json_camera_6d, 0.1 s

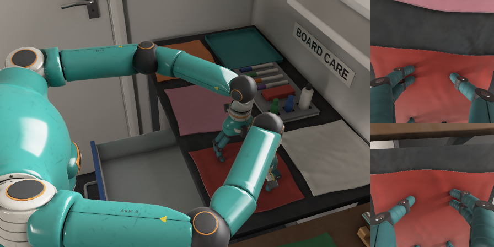R 188 182 984, 0 73 68, -95 21 -22, 69, tips 0 -44 146, 12 42 146, -12 42 146. L 148 84 1090, 0 74 68, 95 -20 22, 70, tips 0 44 145, 12 -43 147, -12 -43 147. Base. Camera 1622, -1 -73 -68
{"right": {"position": [0.188, 0.182, 0.984], "rotation": [0.306, 0.647, -0.698, -0.952, 0.211, -0.222], "gripper": 0.069, "thumb": [0.000, -0.044, 0.146], "index": [0.012, 0.042, 0.146], "middle": [-0.012, 0.042, 0.146]}, "left": {"position": [0.148, 0.084, 1.090], "rotation": [-0.297, -0.645, 0.704, 0.955, -0.201, 0.219], "gripper": 0.070, "thumb": [0.000, 0.044, 0.145], "index": [0.012, -0.043, 0.147], "middle": [-0.012, -0.043, 0.147]}, "base": [0.000, 0.000, 0.000]}

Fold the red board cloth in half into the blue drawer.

{"right": {"position": [0.188, 0.183, 0.985], "rotation": [0.306, 0.647, -0.699, -0.952, 0.211, -0.222], "gripper": 0.064, "thumb": [0.000, -0.039, 0.145], "index": [0.012, 0.038, 0.146], "middle": [-0.012, 0.038, 0.146]}, "left": {"position": [0.148, 0.086, 1.090], "rotation": [-0.297, -0.644, 0.705, 0.955, -0.200, 0.219], "gripper": 0.063, "thumb": [0.000, 0.037, 0.145], "index": [0.012, -0.038, 0.147], "middle": [-0.012, -0.038, 0.147]}, "base": [0.000, 0.000, 0.000]}
